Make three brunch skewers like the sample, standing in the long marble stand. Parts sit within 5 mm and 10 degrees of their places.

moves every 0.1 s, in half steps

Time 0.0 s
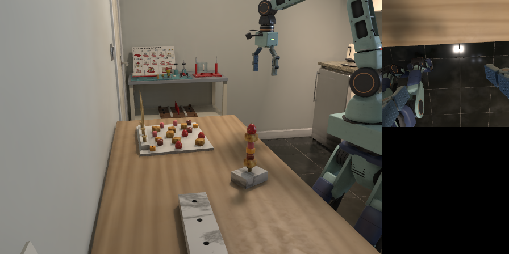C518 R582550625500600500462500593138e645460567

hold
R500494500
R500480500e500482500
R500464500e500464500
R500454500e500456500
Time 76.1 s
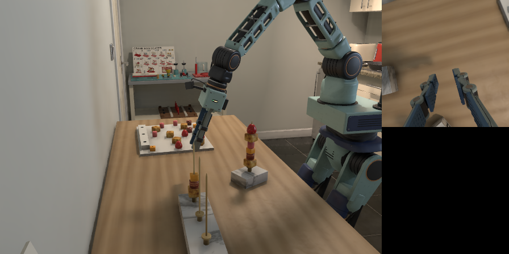C518 R503586504466594494485500599033e587469545

R463510615
R463510615
R463512619
R463512615
R461510613
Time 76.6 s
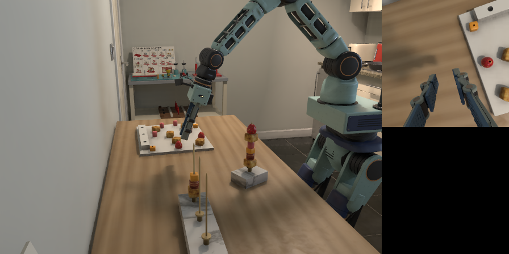C518 R493590536466594495485500599033e582469563

R463510613
R463512615500500500500e480522579
R461512617
R461512617
R461510615
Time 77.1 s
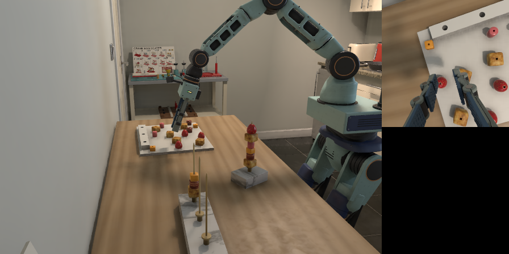C518 R482593568466594495485500599033e577476583

R461510617
R461512617
R463512615
R461512615
R461512617
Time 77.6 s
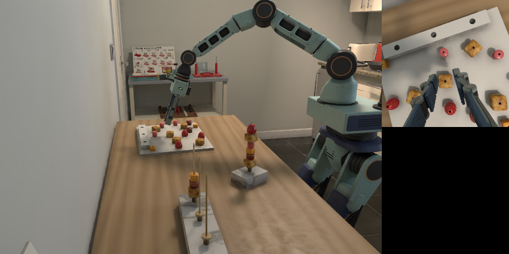C518 R472596600467594495485500599033e573488600

R461512613
R465510603
R472508585
R480504561
R487504536
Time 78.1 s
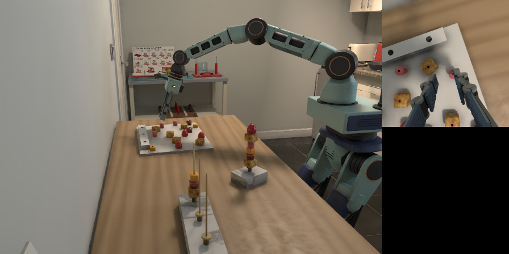C518 R464598624467594494485501599033e569505610

R494502516
R498500506
hold
hold
R500510500
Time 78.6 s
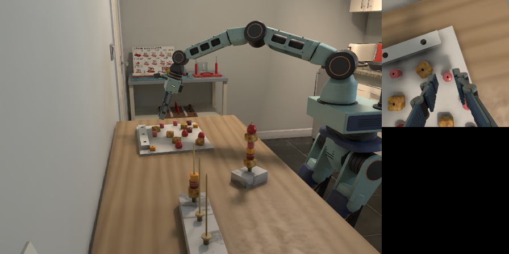C518 R463598627466594495485500599033e569507611

R500520502
R500536502
R498544502
R500540500
R500526500
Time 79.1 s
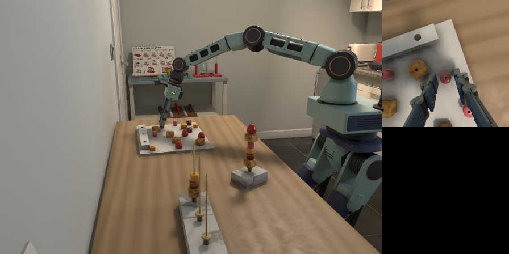C518 R463607627466594495485500599033e567512611

R500510500
R500504500
hold
R500500500500500500485
hold
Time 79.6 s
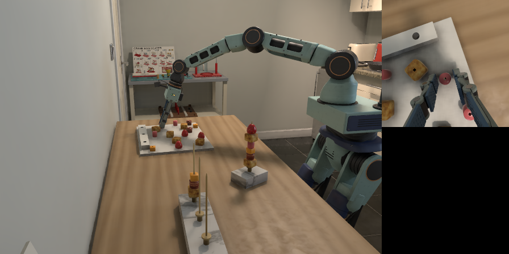C518 R463609627466594495485500599030e567513611

hold
hold
hold
hold
R500488500500500500496
R502472498
